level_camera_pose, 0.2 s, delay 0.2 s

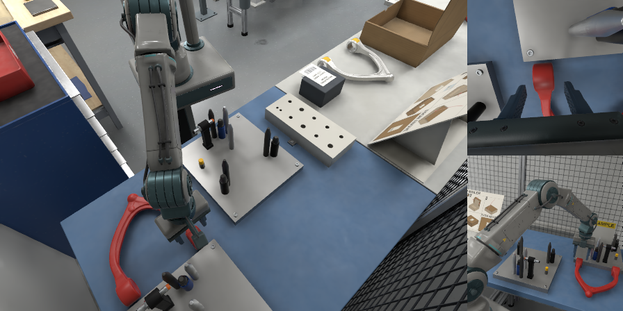R -134 636 226, 1 100 0, -77 1 -64, 59. Camera 711, -4 81 58, 100 4 0
R467659307501600500423501436059

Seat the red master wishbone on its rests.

R467668306500600499423499436059
